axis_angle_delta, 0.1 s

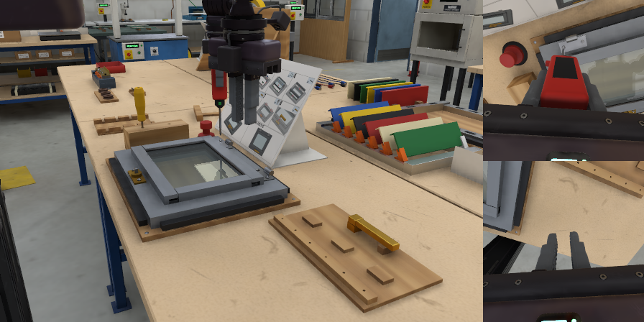R 347 -242 267, 1 1 -100, 42 -91 0, 17. L 507 250 224, 0 0 -100, -36 -93 0, 42. Base. Camera 61 -838 452, 40 84 -37, 90 -43 0

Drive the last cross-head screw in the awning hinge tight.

right position: 0.0 0.0 0.0; rotation: 0.81 -0.57 0.14 0.1
left position: 0.0 -0.1 -0.3; gripper: 3.2
